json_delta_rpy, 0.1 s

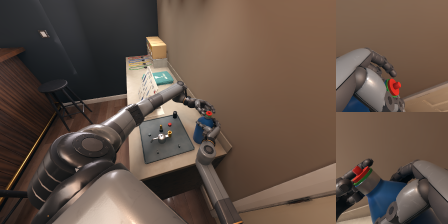R 608 114 177, 65 73 -21, 75 -67 1, 83, tips 23 -10 123, 27 84 125, 6 93 124, -17 92 121. L 604 123 252, -58 -81 -2, -80 57 20, 28, tips 17 -16 123, 26 -77 125, 6 -43 75, -13 -40 67. Base. Head 36 44. Camera 111 47 691, 58 42 -70, 58 -81 0

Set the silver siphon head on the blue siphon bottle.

{"right": {"grip": 0.71}, "left": {"position": {"x": 4.7, "y": 6.4, "z": 1.1}, "grip": 0.32, "thumb": {"thumb_x": 0.1, "thumb_y": 1.0, "thumb_z": 0.0}, "index": {"index_x": -0.2, "index_y": -1.0, "index_z": 0.0}}}
